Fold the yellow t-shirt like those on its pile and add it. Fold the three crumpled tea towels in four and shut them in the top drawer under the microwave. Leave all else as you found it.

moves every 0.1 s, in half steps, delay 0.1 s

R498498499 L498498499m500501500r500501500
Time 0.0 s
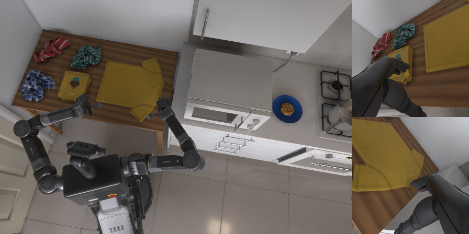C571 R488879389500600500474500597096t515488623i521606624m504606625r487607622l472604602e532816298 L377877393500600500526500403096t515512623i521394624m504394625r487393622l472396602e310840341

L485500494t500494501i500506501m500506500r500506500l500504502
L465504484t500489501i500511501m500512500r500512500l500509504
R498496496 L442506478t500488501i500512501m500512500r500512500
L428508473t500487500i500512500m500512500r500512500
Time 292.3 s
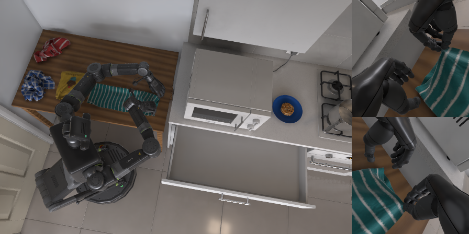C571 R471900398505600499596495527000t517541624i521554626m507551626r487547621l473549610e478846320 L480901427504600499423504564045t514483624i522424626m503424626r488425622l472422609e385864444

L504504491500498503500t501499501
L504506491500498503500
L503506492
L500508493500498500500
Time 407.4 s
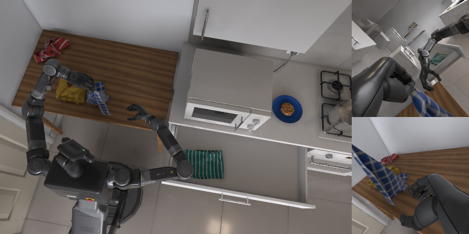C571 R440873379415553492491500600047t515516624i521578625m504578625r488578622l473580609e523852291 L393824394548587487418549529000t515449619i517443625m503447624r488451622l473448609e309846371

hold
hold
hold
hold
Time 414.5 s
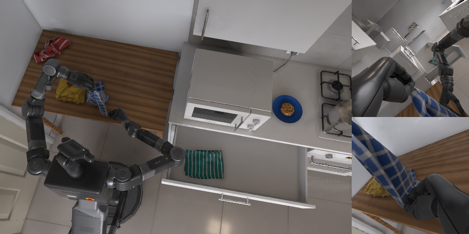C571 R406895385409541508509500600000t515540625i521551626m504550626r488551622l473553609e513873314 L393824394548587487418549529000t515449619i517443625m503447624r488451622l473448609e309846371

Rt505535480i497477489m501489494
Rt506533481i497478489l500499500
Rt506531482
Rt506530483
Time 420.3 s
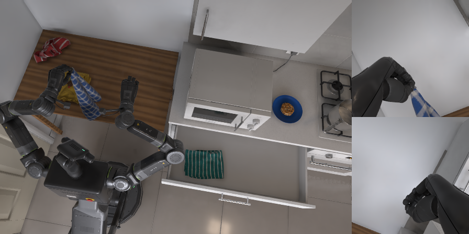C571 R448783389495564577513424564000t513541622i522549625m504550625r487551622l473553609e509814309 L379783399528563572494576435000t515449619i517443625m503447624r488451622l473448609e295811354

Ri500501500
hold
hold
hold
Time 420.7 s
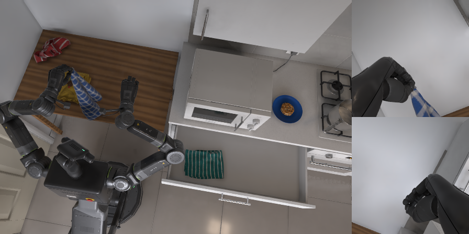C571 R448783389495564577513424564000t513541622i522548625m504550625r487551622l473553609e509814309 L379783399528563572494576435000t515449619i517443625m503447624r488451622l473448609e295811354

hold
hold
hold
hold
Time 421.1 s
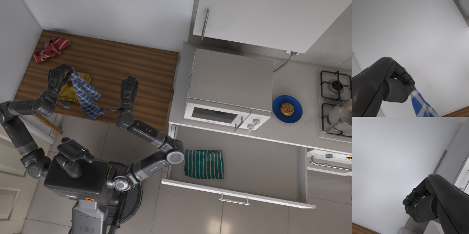C571 R448783389495564577513424564000t513541622i522548625m504550625r487551622l473553609e509814309 L379783399528563572494576435000t515449619i517443625m503447624r488451622l473448609e295811354

hold
R498512496498498503500t501501500i501504502 L501484506502506501500
R500528497494498505500t501493501i501510503m500507501r499508501l498507501 L502470514505512504500
R501536498492498507500t500481502i502520503m499521503r500517501l498517501 L503462522505516506500
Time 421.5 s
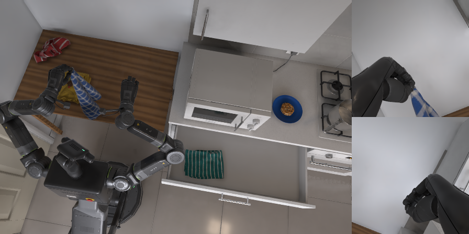C571 R448784389494564576514425564000t513541622i522549625m504550625r487551622l473553609e509814309 L379782400529563572493576436000t515449619i517443625m503447624r488451622l473448609e295811354

R500538497492498507500t500475501i500523501m500522501r500521500l499521500 L503460522506516505500
R498540496491498506500i500520498m500521499r501514499l501519499e510512490 L504460525506518505500
R501540496490498507500t501490500i498513498m501511498r501509499 L506462526508520506500
R501540496490498507500i498506498r500507500l501506499 L505464531510522507500e502500501
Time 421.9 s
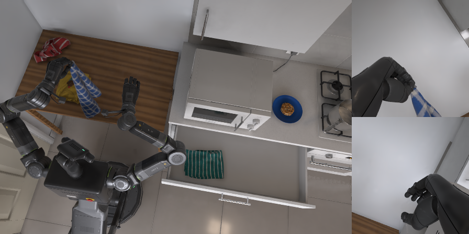C571 R448792388490568573516429569038t514518624i523572628m504572627r487571622l471574610e511818308 L381775405534562571483578440000t515449619i517443625m503447624r488451622l473448609e296812355

R500544497490496507500 L506468532510522507500e504504505
R500546497490496507500 L507474535510522507500
R500548497490498507500t501501500 L510482537509524509500
R500548497489498509500 L509490541507526508500
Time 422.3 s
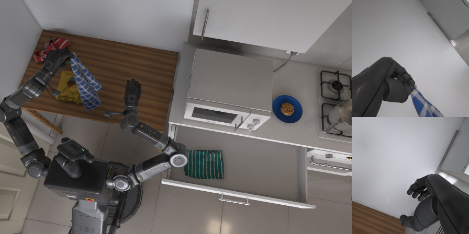C571 R448802388485572567518435574048t514515624i521578626m504578626r487578622l472580609e514821306 L383768412542560568469580449000t515449619i517443625m503447624r488451622l473448609e297813356

R499548494489496509500 L509498546507528508500
R499548494490496510500 L508506553508528506500
R501548496490498507500 L511514560507528508500
R500550497489498509500 L511522560507530508500
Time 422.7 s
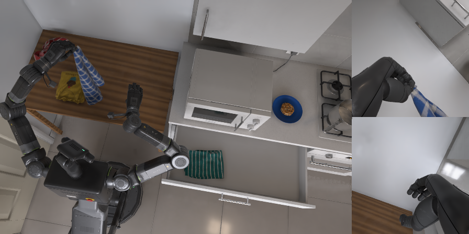C571 R448813387478576561521442579047t515516624i521578626m504578626r487578622l472580609e516826304 L386768422551559562456580460000t515449619i517443625m503447624r488451622l473448609e301816361

R498550496489496509500 L512528555507532508500
R499552494489496509500 L509532546509530509500
R499550494489496509500 L508534533507530510500
R499550494488494513500e510518480 L507538515503528510500
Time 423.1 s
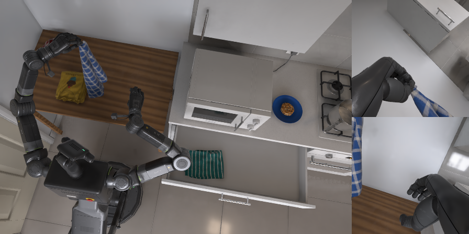C571 R448824387472579554522450584047t515516624i521578626m504578626r487578622l472580609e518831303 L388774433560560552444579474000t515449619i517443625m503447624r488451622l473448609e310822366

R499550494487492518500e512524477 L506548499499524509500
R499550494487490518500e511528478 L502558487496520509500
R495552496487490518500e511530481 L501570481493518510500
R494548498487490518500e509522481 L499570477492518511500
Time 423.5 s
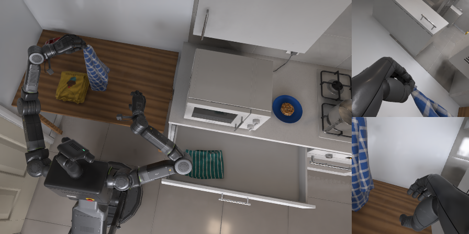C571 R448835386461580545523461589047t515516624i521578626m504578626r487578622l472580609e521836298 L390785434565565541435575485000t515449619i517443625m503447624r488451622l473448609e314827369

R494550495486492519500 L499570474492520511500
R494548495486492519500 L501562471492522511500
R494548495487492518500 L502558467493524512500e496522505
R492548497488490516500 L501550461495526511500e495516504
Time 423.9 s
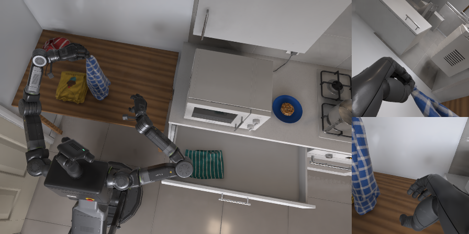C571 R446846385447578534521473594047t515516624i521578626m504578626r487578622l472580609e522841294 L391799429564571528428569491000t515449619i517443625m503447624r488451622l473448609e311835370

R490546497488490516500 L500546456495526511500
R488544496487492518500 L501542451493526512500
R488542496488492516500 L502538450495526514500
R491542496489492515500 L502534450496526512500
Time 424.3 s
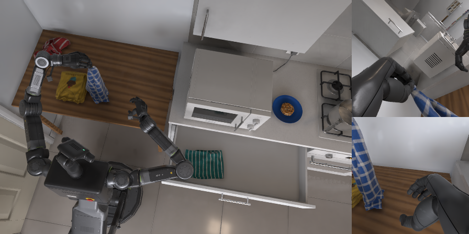C571 R444855384436573524518484597047t515516624i521578626m504578626r487578622l472580609e523845292 L391810420562577514422562502000t515449619i517443625m503447624r488451622l473448609e310839371

R491542496489492515500 L502528450496524509500
R491538496489494515500 L501524451496522509500
R488536496489494515500 L501520451496520509500
R488534496491494513500 L503516452497520508500
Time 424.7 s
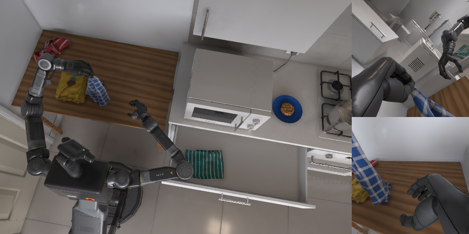C571 R442864383427567515514493599047t515516624i521578626m504578626r487578622l472580609e523848292 L392817410557582501418556514000t515449619i517443625m503447624r488451622l473448609e310842371

R490530497492494511500 L501514454497518508500
R494518498495496506500 L502512457497516508500
L501510458498516506500
L500508463496514505500e500500500
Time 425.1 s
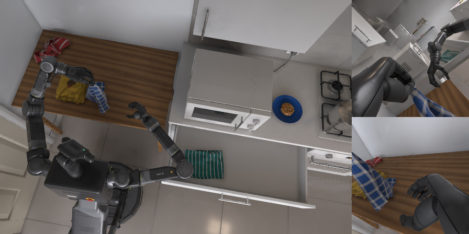C571 R441870383422562508510500600047t515516624i521578626m504578626r487578622l472580609e523849292 L393820400552585492418552523000t515449619i517443625m503447624r488451622l473448609e311844372

R497498498500500500500 L499506467498512503500
R497498498 L498500479
hold
hold
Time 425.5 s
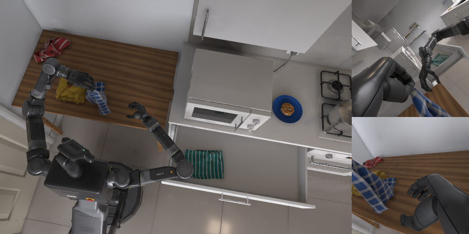C571 R440871383422562508510500600047t515516624i521578626m504578626r487578622l472580609e523849292 L393822394549586487419550529000t515449619i517443625m503447624r488451622l473448609e310845372

hold
hold
hold
hold
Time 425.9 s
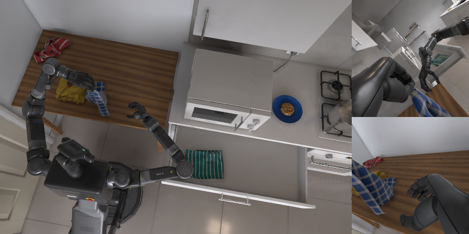C571 R440871383422562508510500600047t515516624i521578626m504578626r487578622l472580609e523849292 L393822394549586487419550529000t515449619i517443625m503447624r488451622l473448609e310845372

hold
L497498498
hold
hold
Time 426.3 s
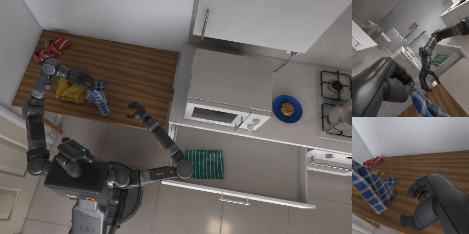C571 R440870383422562508510500600047t515516624i521578626m504578626r487578622l472580609e523849292 L393822394549586487419550529000t515449619i517443625m503447624r488451622l473448609e310845372

hold
hold
hold
hold
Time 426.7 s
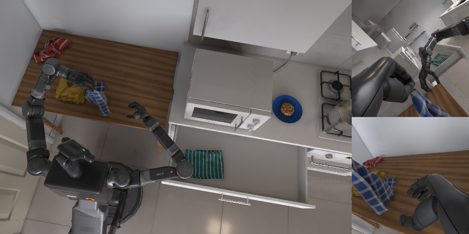C571 R440870383422562508510500600047t515516624i521578626m504578626r487578622l472580609e523849292 L393822394549586487419550529000t515449619i517443625m503447624r488451622l473448609e310845372

hold
hold
hold
hold
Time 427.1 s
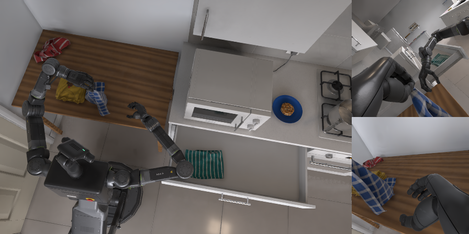C571 R440870383422562508510500600047t515516624i521578626m504578626r487578622l472580609e523849292 L393822394549586487419550529000t515449619i517443625m503447624r488451622l473448609e310845372

R490502503
R482508507500498503500
R476514510
R473514510500498503500 L497498498
R469516512500496503500
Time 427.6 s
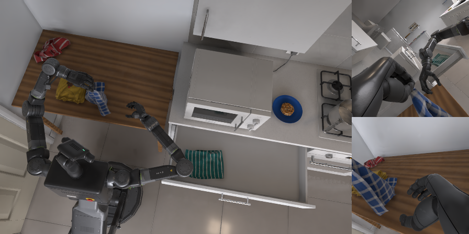C571 R438872384421561507509500600047t515516624i521578626m504578626r487578622l472580609e523850295 L393822394549586487419550529000t515449619i517443625m503447624r488451622l473448609e310845372

R467518511501496506500
R466520510e493500530
R463520510502498504500
R461520509502496504500
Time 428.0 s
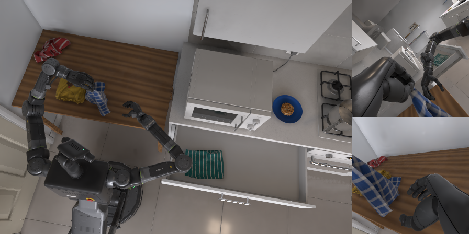C571 R431876387419558505507500600047t515516624i521578626m504578626r487578622l472580609e521851301 L393822394549586487419550529000t515449619i517443625m503447624r488451622l473448609e310845372

R460522508499496504500
R458522507499496504500
R456522505501496506500
R456522503500494507500
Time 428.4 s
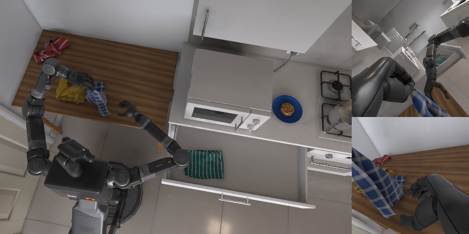C571 R423881389417556503504500600047t515516624i521578626m504578626r487578622l472580609e519853308 L393822394549586487419550529000t515449619i517443625m503447624r488451622l473448609e310845372

R457522501500492507500
R457522498501492508500
R458522497501492508500
R459520495500494507500
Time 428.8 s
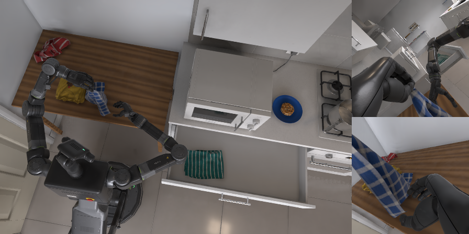C571 R414886389414551499498500600047t515516624i521578626m504578626r487578622l472580609e516857315 L393822394549586487419550529000t515449619i517443625m503447624r488451622l473448609e310845372

R459518495500494507500
R462518494
R465516497
R466514495
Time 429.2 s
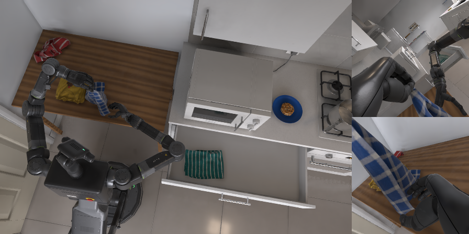C571 R406890389412547495494500600047t515516624i521578626m504578626r487578622l472580609e513862319 L393822394549586487419550529000t515449619i517443625m503447624r488451622l473448609e310845372

R471512496
R474512496
R477510498
hold
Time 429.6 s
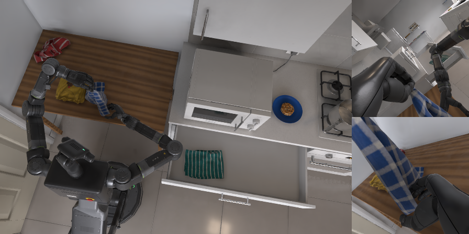C571 R400894388412547495494500600047t515516624i521578626m504578626r487578622l472580609e510869323 L393822394549586487419550529000t515449619i517443625m503447624r488451622l473448609e310845372

R494500498
hold
hold
Rt500502501i500496500m500497500r500497500l500496500
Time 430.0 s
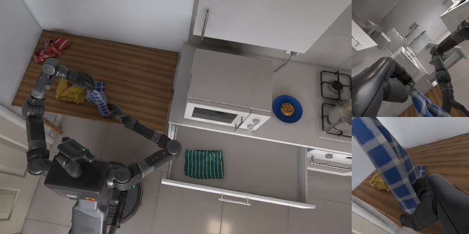C571 R398895388412547495494500600047t515516624i521578626m504578626r487578622l472580609e508871323 L393822394549586487419550529000t515449619i517443625m503447624r488451622l473448609e310845372

Rt500505501i500494500m500494500r500494500l500494500
Rt500505500i500493499l500494500
Rt500505500i500493500m500494500r500494500l500494500
Rt500505500i500494500m500494500r500494500l500494500
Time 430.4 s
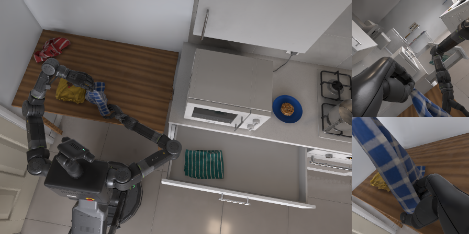C571 R398895388412547495494500600036t515520625i521571625m504572626r487572622l472574609e508871323 L393822394549586487419550529000t515449619i517443625m503447624r488451622l473448609e310845372

Rt500504500i500495500m500494500r500494500l500495500
Rt500505500i500494500m500494500r500494500l500495500
Rt500505500i500494500m500494500r500494500l500495500
Rt500505500i500494500m500494500r500494500l500495500
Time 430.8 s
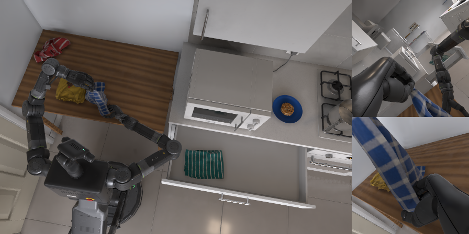C571 R398895388412547495494500600024t515526625i521564626m504565626r487565622l472567609e508871323 L393822394549586487419550529000t515449619i517443625m503447624r488451622l473448609e310845372

Rt500505500i500494500m500494500r500494499l500495500
Rt500505500i500494500m500494500r500494499l500495500
Rt500506500i500494500m500494500r500494500l500495500
Rt500506500i500493500m500494500r500495500l500495500
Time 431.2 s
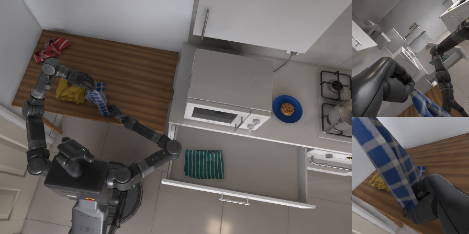C571 R398895388412547495494500600010t515532625i521557626m504557626r487557621l472561609e508871323 L393822394549586487419550529000t515449619i517443625m503447624r488451622l473448609e310845372

Rt500506499m500494499r500495500l500495500
Rt499506500i500494499m500494500r500495500l500495500
Rt499505500i500494498m500494500r500495500l500495500
Rt500505500r500495500l500495500
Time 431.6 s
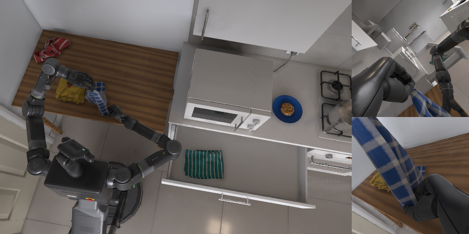C571 R398895388412547495494500600000t515538625i521551626m504550626r487551622l472555609e508871323 L393822394549586487419550529000t515449619i517443625m503447624r488451622l473448609e310845372

Rt500508499m500497499l500495500
Rt501512496i499494498m500497498
Rt503526489i498486494m501492495
Rt505537481i497478490m501489494
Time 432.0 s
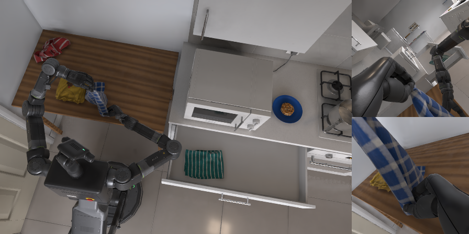C571 R398894388412547495494500600000t515539625i522551626m504548626r487547622l472549609e508871323 L393822394549586487419550529000t515449619i517443625m503447624r488451622l473448609e310845372

Rt505539478i496477488m501488493
R504492498501500498500i495478489 L497494498
R512482497501502496500i497477489 L497492498500496500500
R518470496502504494500m501489494e511470491 L494488498498492499500
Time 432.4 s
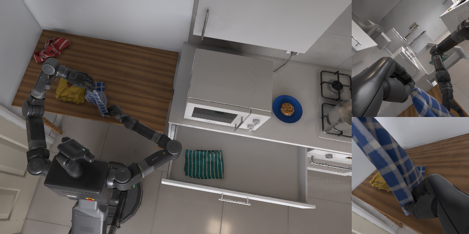C571 R399894388412547495495500600000t515541624i522551626m504547625r487547622l472549609e509870323 L393822394549586487419550529000t515449619i517443625m503447624r488451622l473448609e310845372

R522462497502506494500 L494486498498488496500
R525456496502506494500 L494484498498486496500
R530454497503506492500 L491486499498486496500
R531452498503506492500 L493484500499486494500
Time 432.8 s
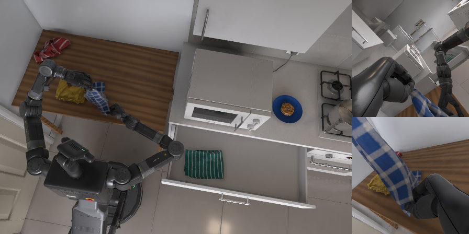C571 R404886388414551499499499600000t514541624i521551626m503547625r487547622l472549609e511864321 L392819394551585490417552521000t515449619i517443625m503447624r488451622l473448609e307844371

R532450496501506491500 L493484500498486493500
R531450495501506491500 L491484499496484495500
R531450495503506492500 L491484499498484496500
R528454496503506492500 L491484499498486496500
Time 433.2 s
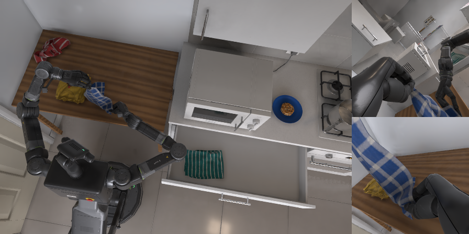C571 R411877388417556504503497600000t514541624i521551626m503547625r487547622l472549609e515857317 L390816394555583494418556511000t515449619i517443625m503447624r488451622l473448609e303845369

R527456497503506492500 L494486498498488496500
R524462498500506493500 L494488498498488496500
R520468497502504494500e505476489 L496488499498490496500
R512476497 L496492499500494497500
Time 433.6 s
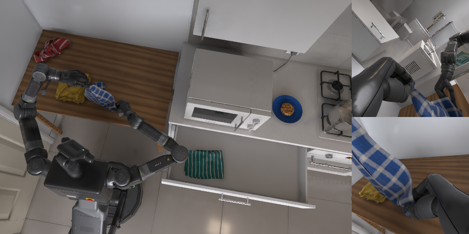C571 R417869387421560508507495600000t514541624i521551626m503547625r487547622l472549609e517853313 L389814395558582498419558503000t515449619i517443625m503447624r488451622l473448609e300845368

R506488499501502498500
hold
hold
R498498496
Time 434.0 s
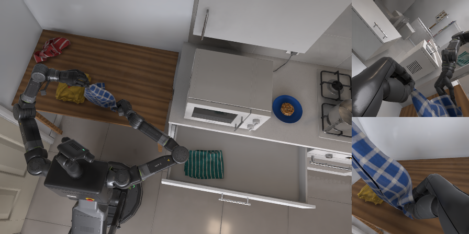C571 R418867388421561510508494600000t514541624i521551626m503547625r487547622l472549609e517850312 L389813395559581499419559501000t515449619i517443625m503447624r488451622l473448609e299845368

hold
hold
hold
hold
